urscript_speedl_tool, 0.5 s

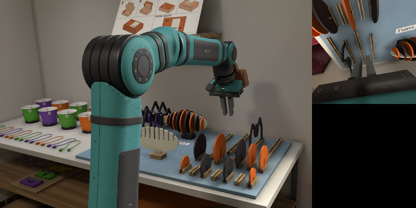R 247 313 1174, 14 97 22, -84 0 54, 13. Camera 475, -1 22 97, 100 6 0

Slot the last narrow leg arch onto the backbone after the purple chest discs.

speedl(in_tool([-0.054, -0.120, 0.048, 0.00, 0.00, 0.00]), a=5)
rq_move(225)
